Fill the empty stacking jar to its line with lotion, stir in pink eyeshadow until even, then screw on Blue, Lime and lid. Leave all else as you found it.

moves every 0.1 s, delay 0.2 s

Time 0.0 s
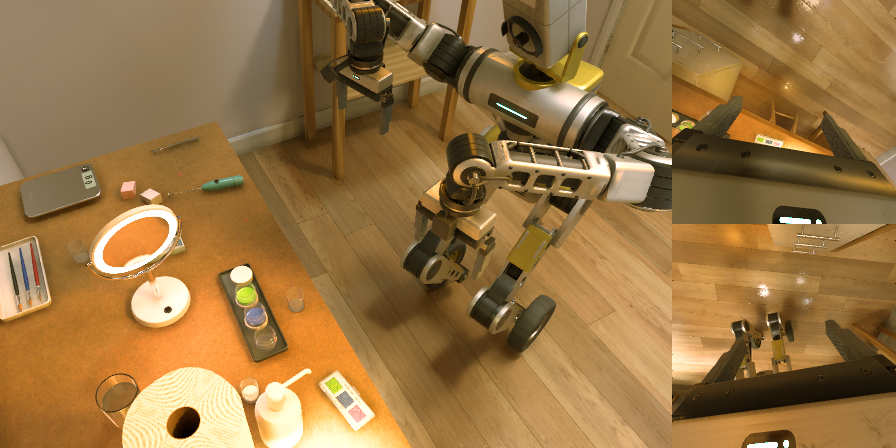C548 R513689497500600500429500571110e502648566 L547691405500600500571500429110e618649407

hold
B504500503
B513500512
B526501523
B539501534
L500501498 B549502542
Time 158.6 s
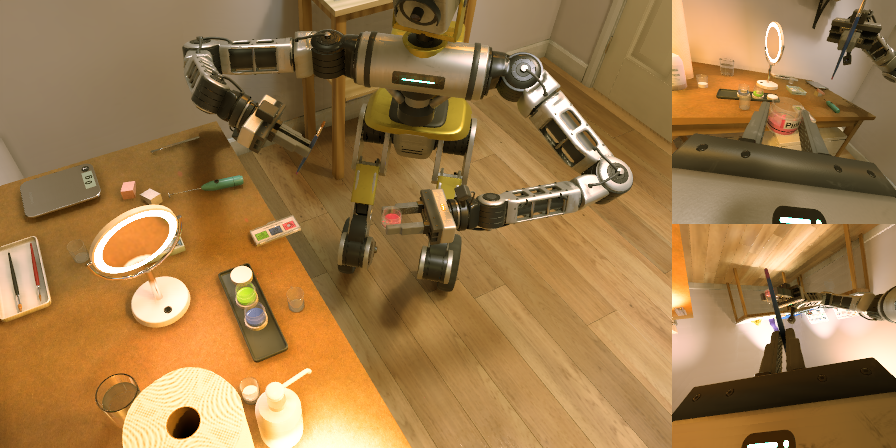C548 R481686469584543467536500593007e420684556 L523711443401500488488500599040e646714474

R454513526505509511500
R454513527506508511500e506498530
R454513527507508510500e507500527
R454513527507509510500e508499526
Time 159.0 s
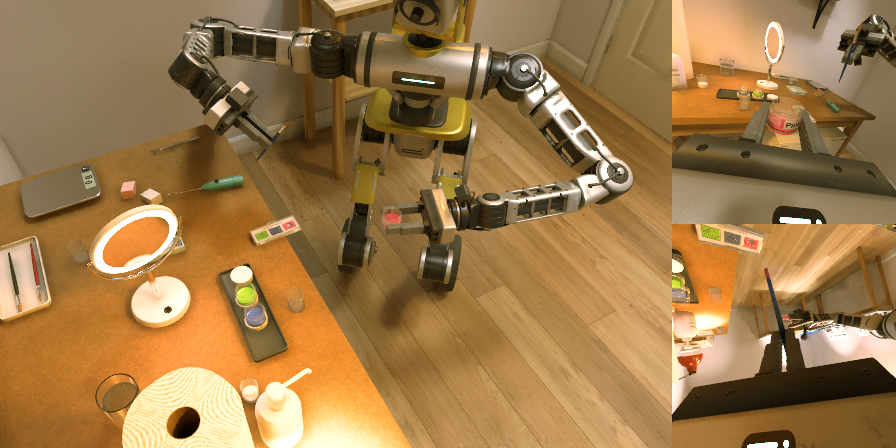C548 R458692482569560460550500586007e423682573 L523711444401500488488500599040e646714474

R454513527507509510500e508499523
R454514528507509510500
R454514528508509510500
R454513529508509510500
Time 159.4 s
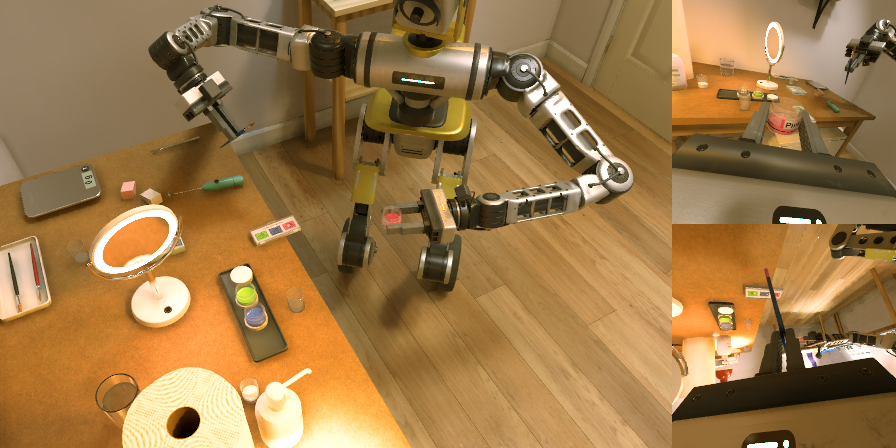C548 R441697493556572458561500580007e427681583 L523711444401500488488500599040e646714474

R455513529508509509500
R455514529508509509500
R455514529509509508500
R455514530510509508500
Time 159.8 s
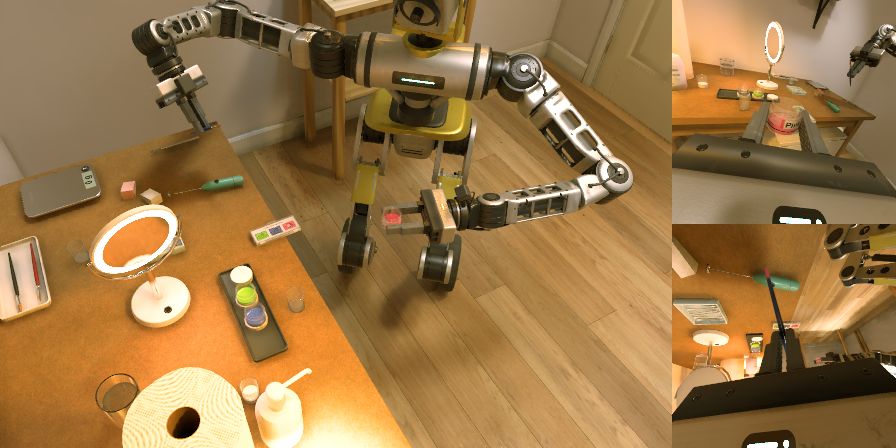C548 R421703506539583461571500570007e430679589 L523711443401500488488500599040e646714474

R455514530510509508500e502499503
R455514530509509508500e500499500
R455514531510509508500e499498498
R456514531510509507500
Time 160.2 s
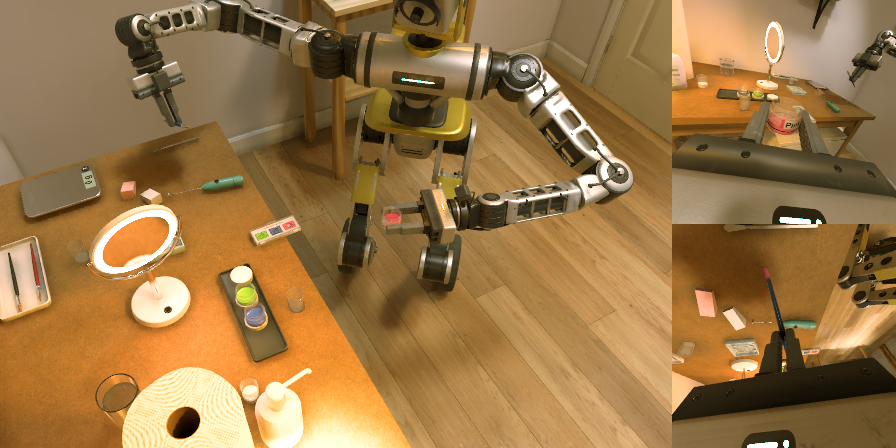C548 R401709520524592469580499560007e431678591 L523711443401500488488500599040e646714474

R456514531510509507500
R456514531511509506500
R457514532511509506500
R457514532511509506500
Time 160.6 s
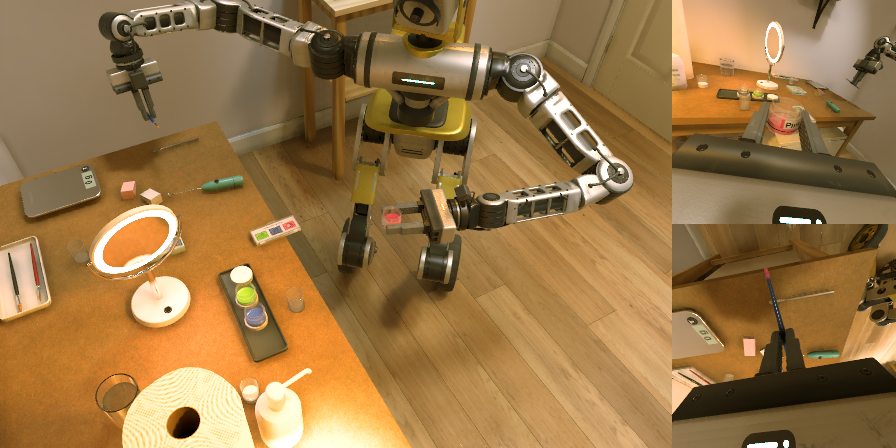C548 R379716536510598483589499546007e430677588 L523711444401500488488500599040e646714474

R457513531511509506500
R460512528510508505500
R471509521508506504500
R481506513505504503500
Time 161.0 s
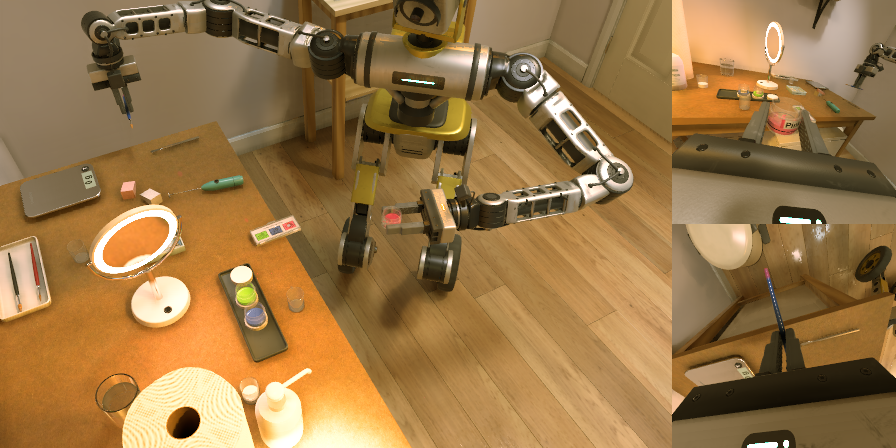C548 R363721548503600496594499535007e425677579 L523711443401500488488500599040e646714474

R490503506
hold
R500500499501500500500
R500500499
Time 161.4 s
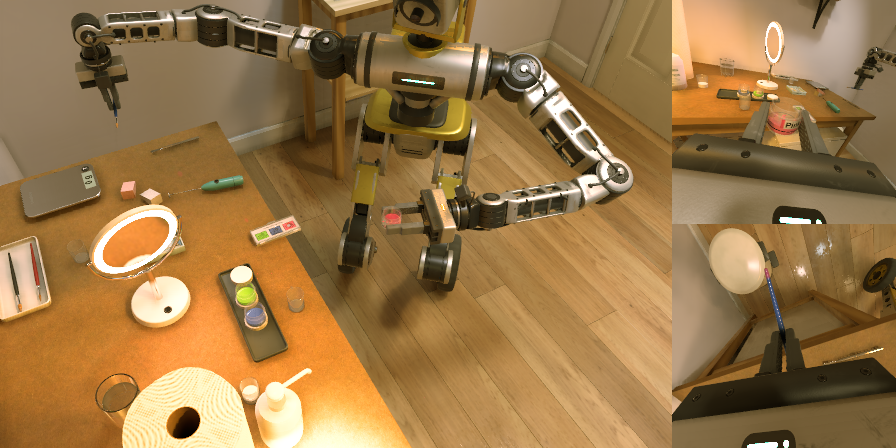C548 R356723554499600502595500531007e424679575 L523711443401500488488500599040e646714474

hold
B501500500
B506500502
B516500505
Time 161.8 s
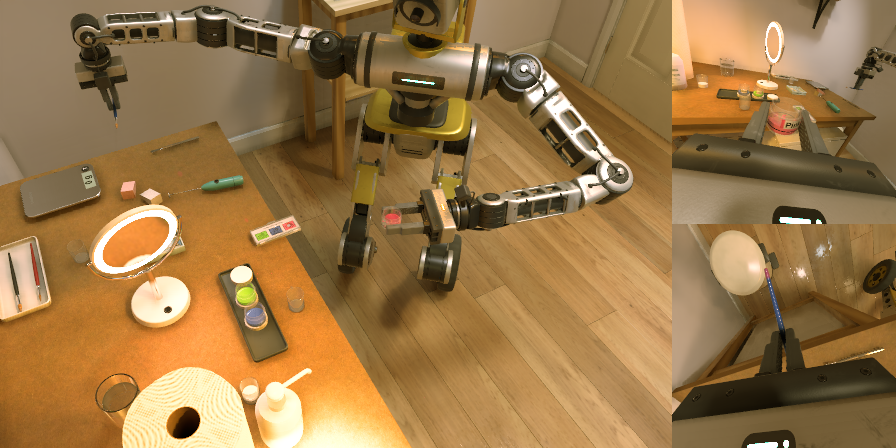C548 R356723554500600503595499530007e424679574 L523711443401500488488500599040e646714474

B528500508
B539500511
B547501513
B554501516
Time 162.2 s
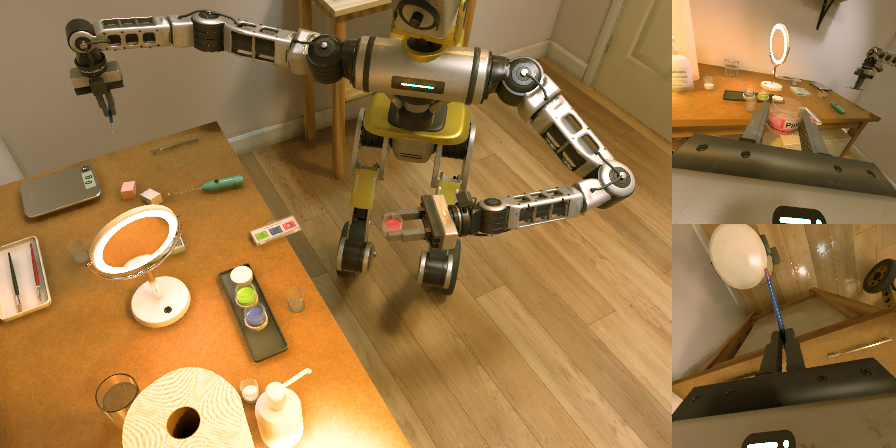C548 R354723538500600503595500533007e421679561 L523711432401500486486500599040e645714465

B560501518
B564501518
B566501518
B565501519
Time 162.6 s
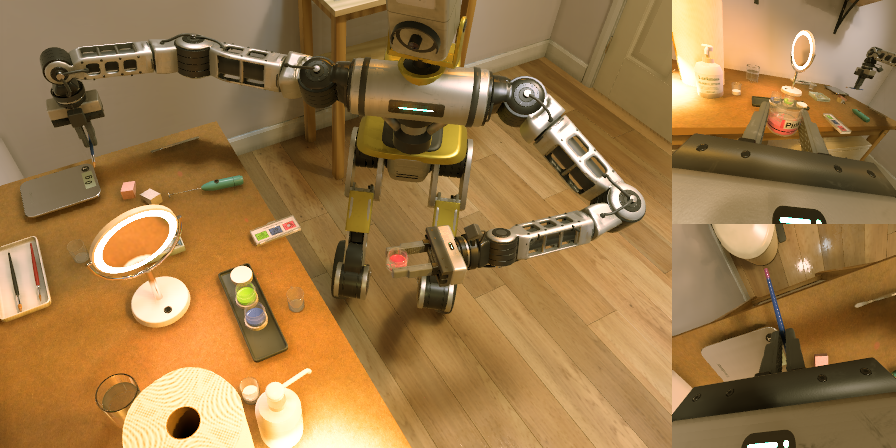C548 R350723507500600503593499537007e416679529 L524711409402500481481500598040e644714445

B562501519
B557501517
B550501514
B542501512
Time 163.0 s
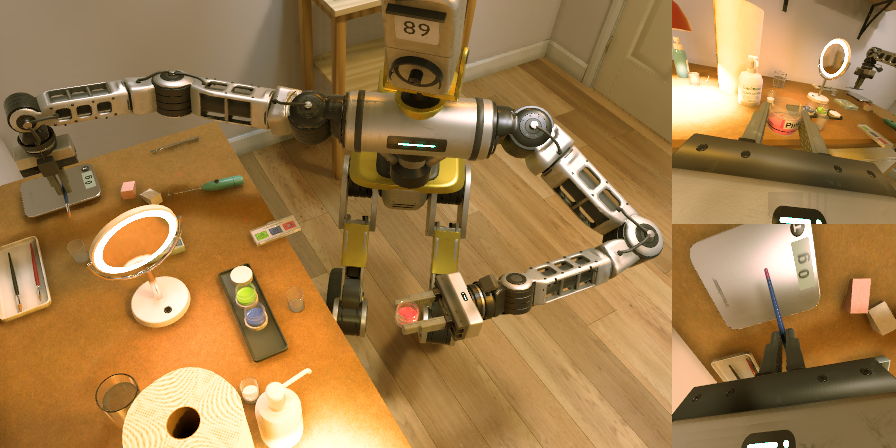C548 R347723464499600503590499543007e412679494 L527711377403500475475500597040e645714423

B533500510
B523500507
B512500503
hold
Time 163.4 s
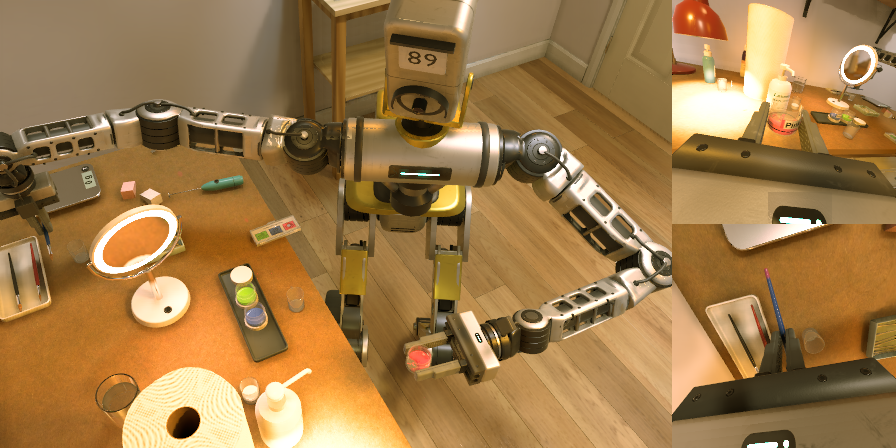C548 R347723444499600503589499545007e410679475 L529712362404500473473500596040e646714411

R500500501499500500500
hold
hold
R499501499
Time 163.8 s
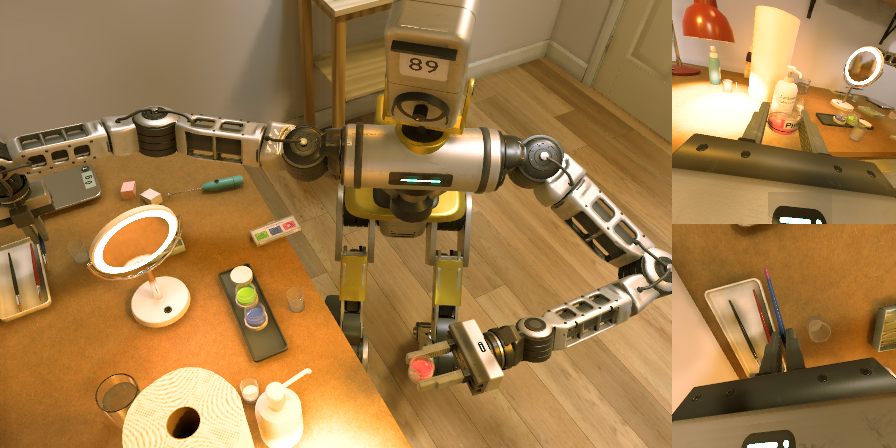C548 R347723442499600502589500545007e411679474 L529711361404500472472500596040e646714411

R495504494499500501500
R490509488499500503500
R483513480498500505500
R478517475497500506500
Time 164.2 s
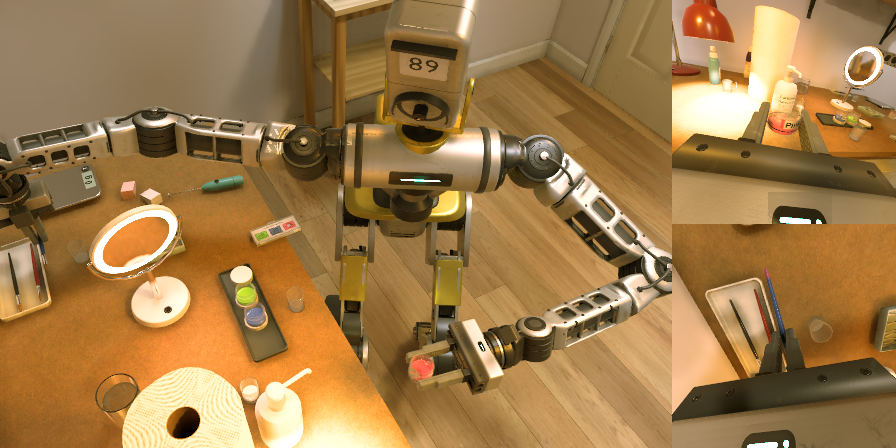C548 R346724440498600501589501545007e410680471 L530711361404500472472500596040e646714411

R481520479498500505500
R487519487499499504500
R492516494
R496514498
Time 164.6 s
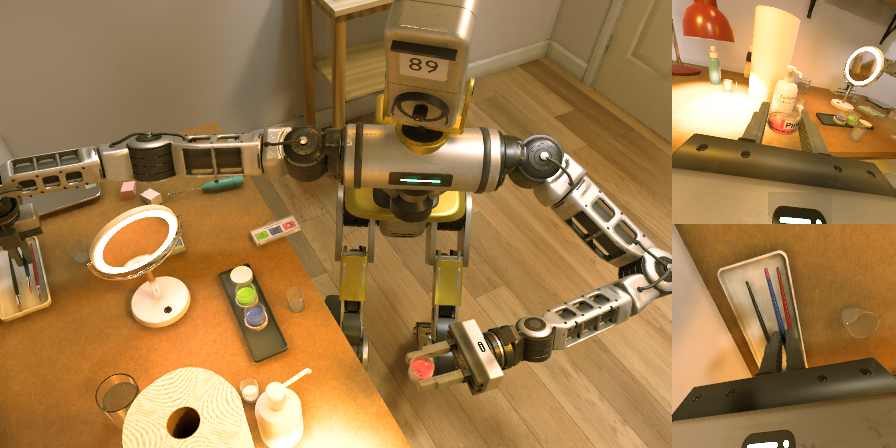C548 R338732431491600498589508545007e410685457 L530711360404500472472500596040e646714410

R498512499
R499509500
R499505500
R500501500500501500510
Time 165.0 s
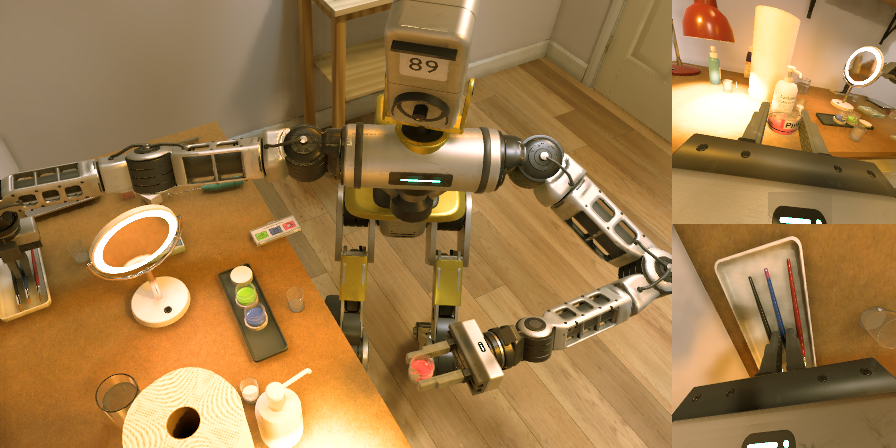C548 R336738430490599498588510546007e410687454 L530711360404500472472500596040e646714410

R500500500501501500504
hold
hold
hold
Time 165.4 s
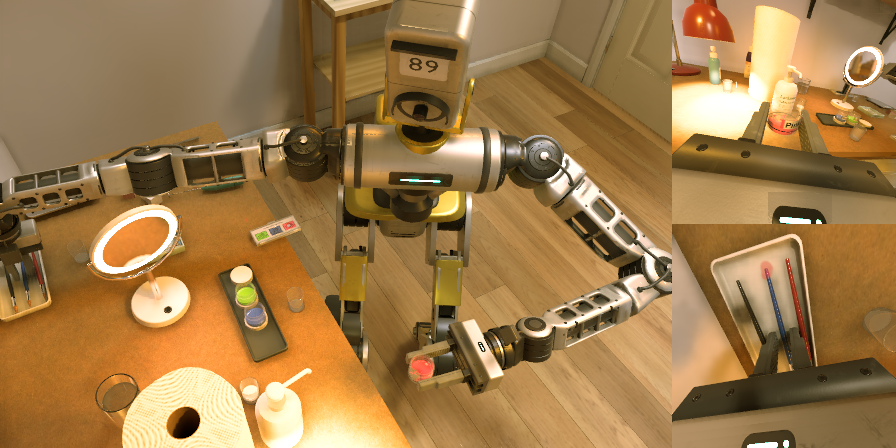C548 R336739430490599498589510545011e410687453 L530711360404500472472500596040e646714410

hold
R501495500
R502487501
R504477502
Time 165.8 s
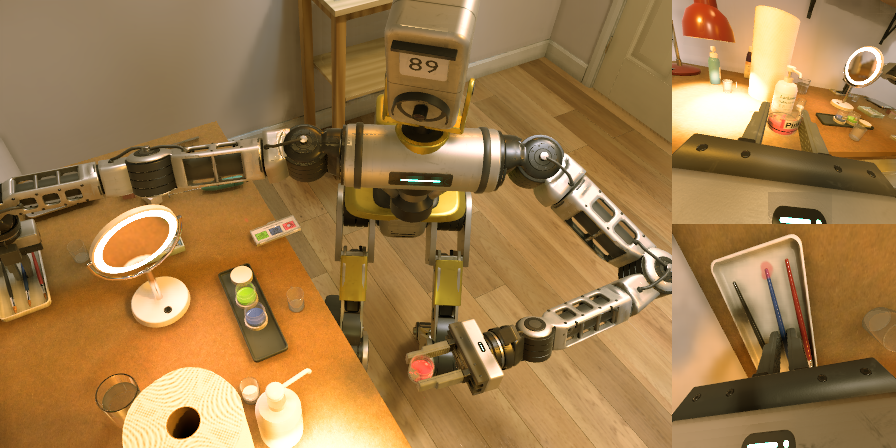C548 R336738430490599499589510545011e410687453 L530711360404500472472500596040e646714410

R507471503499500500519
R509475504
R508483504
R505492501
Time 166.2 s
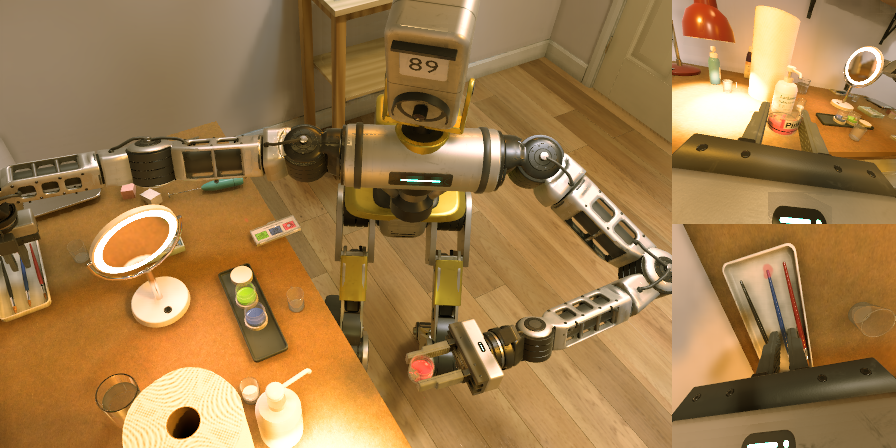C548 R338728431490599498589510545030e410684462 L530711360404500472472500596040e646714410

R502498500
hold
hold
hold
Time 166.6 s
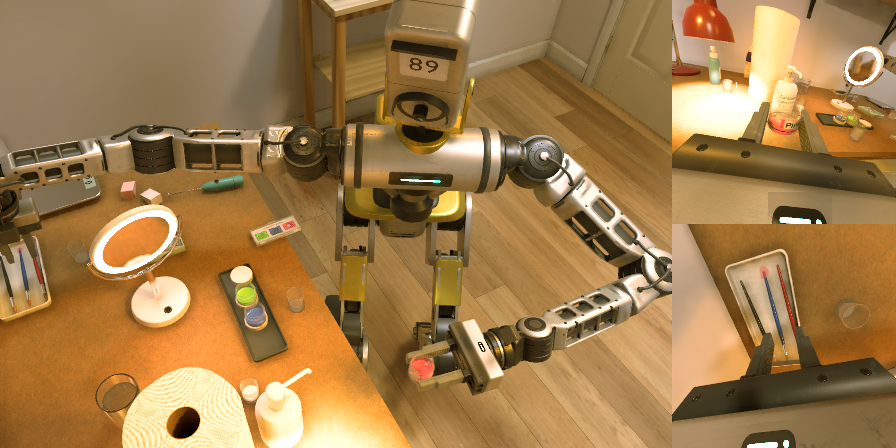C548 R340725432490599498589510545030e410683465 L530711360404500472472500596040e646714410

hold
B497500496
B491500485
B482500470
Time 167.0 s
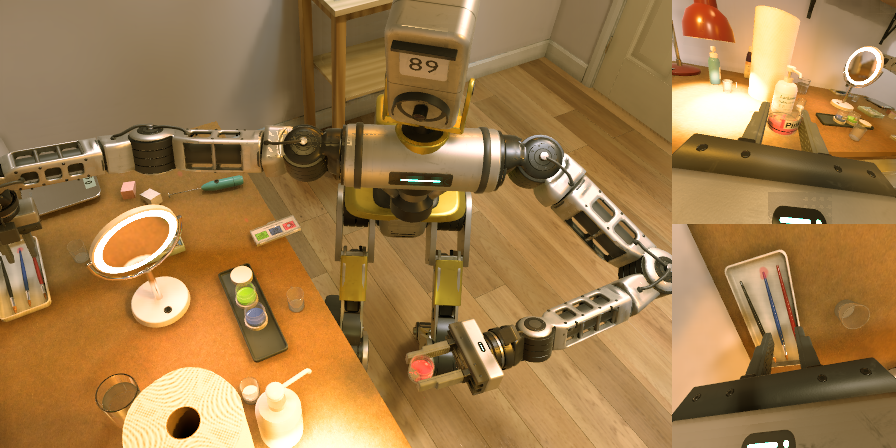C548 R340725432490599498589510545030e410683465 L529711361404500472472500596040e645714410

R499500503 L499500501 B473501455
B466502443
L499499501 B462503435
R500500501 B460503431
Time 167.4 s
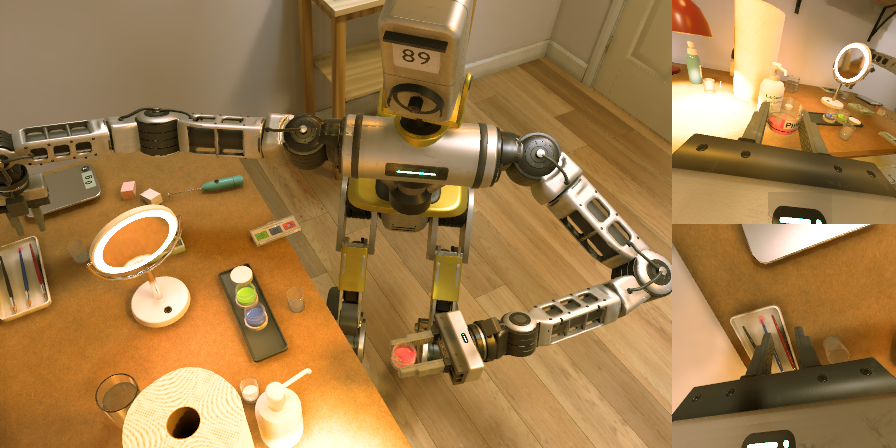C548 R338725463490599499593510536030e411683493 L518712371401500483483500599040e638714408

B460502432
B462502436
B467502444
B474501455
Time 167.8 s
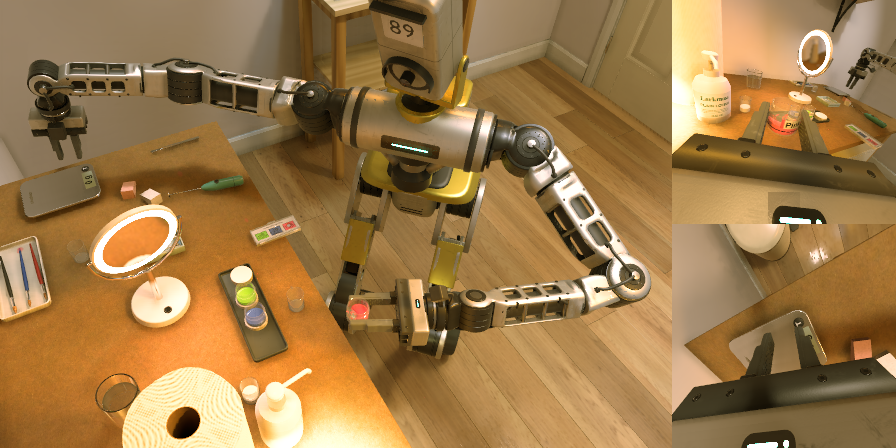C548 R343725523490599501598510516030e421683536 L501711396400500503503500600040e625714407

B482501469
R500500498 B492500485
R500499497 L502501498
L501501498
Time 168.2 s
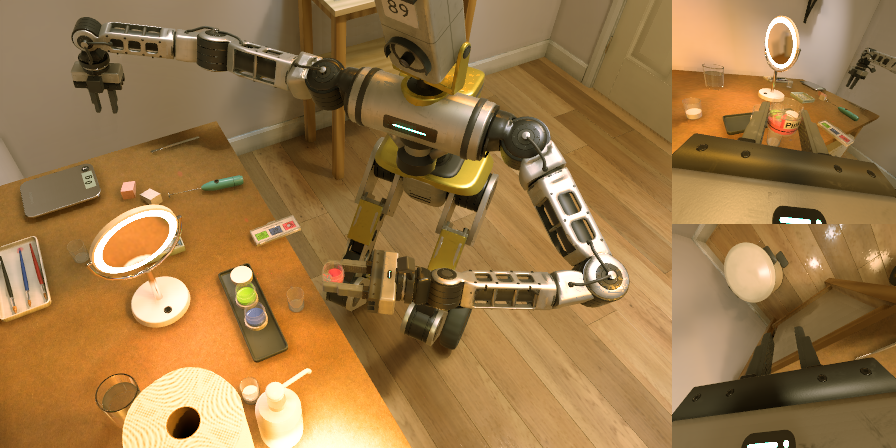C548 R352725557490599502599510503030e429682557 L493711411401500516516501599040e619714407

hold
hold
hold
R507496501500497498500
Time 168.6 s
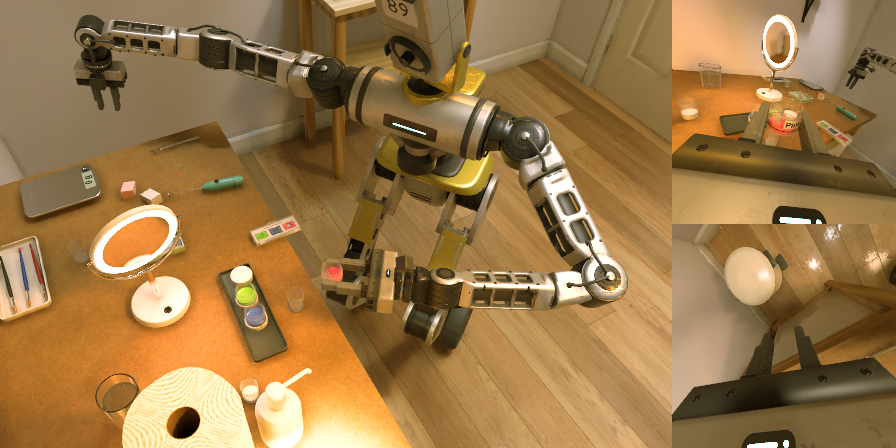C548 R352725556490599502599510504030e428683556 L493711411401500515515500599040e619714407

R515491503500494496500
R526484505499490494500
R535480505499486493516
R542479502499483495500
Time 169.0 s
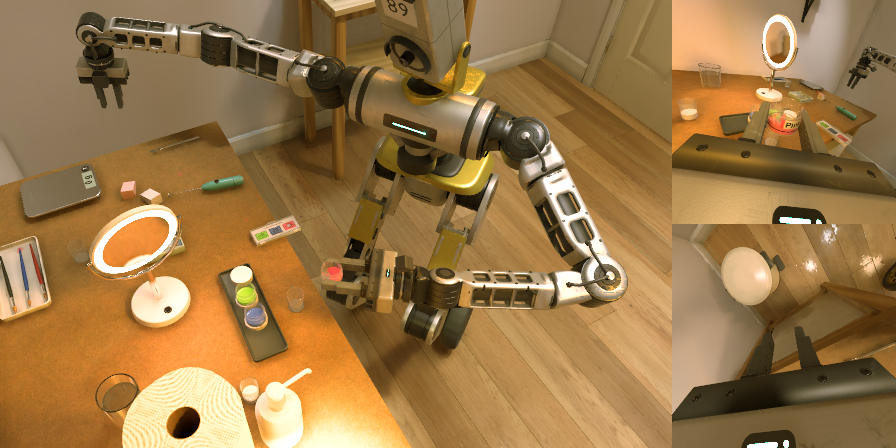C548 R356722557494600502599506510030e432680561 L493711411401500516516500599040e619714407

R546481497498482497532e532487538
R548486492497482498500e532492534
R548492486497482498500
R547497481497482498500e530491523
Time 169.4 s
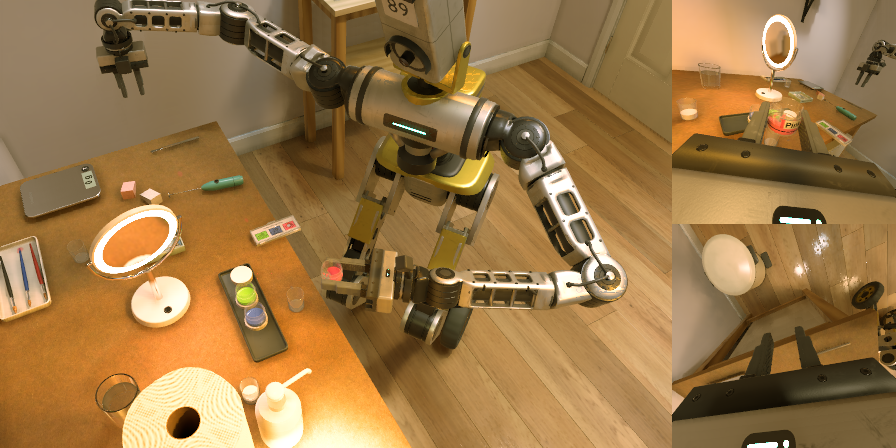C548 R375714557500600499594501534059e445674577 L493711411401500516516500599040e619714407

R545500476497482498500e526489517
R543503472497482497500
R541506469498481497500
R538509467498481498500
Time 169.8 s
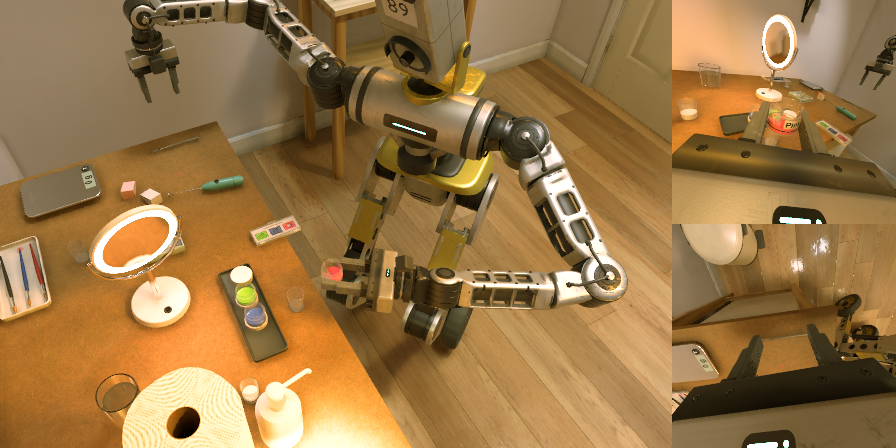C548 R395713548502600496581500558062e456670585 L493711411401500516516500599040e619714407

R536510465497482498500
R535511463497482497500
R533512462498482497500e491506496
R531512461498482498500e486508493
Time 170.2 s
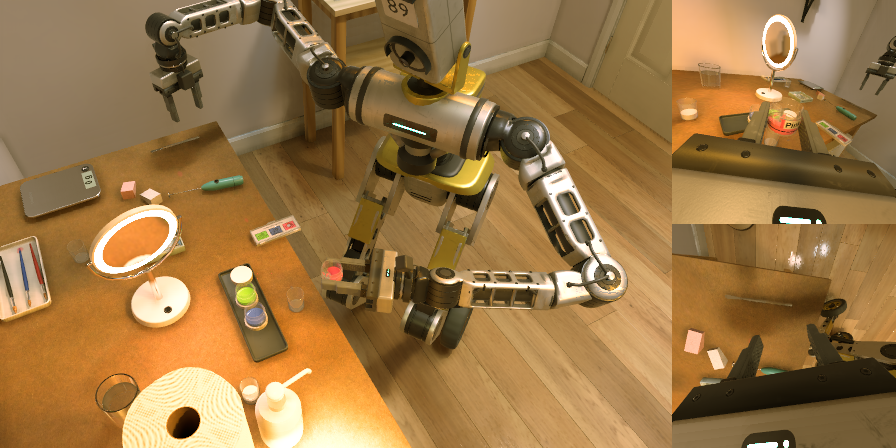C548 R412717534507600495562500578062e458671587 L493711411401500516516500599040e619714407

R530512461498482498500e482507489
R530512460499482497500e477507485
R529512460499482497500
R528511460499482498500
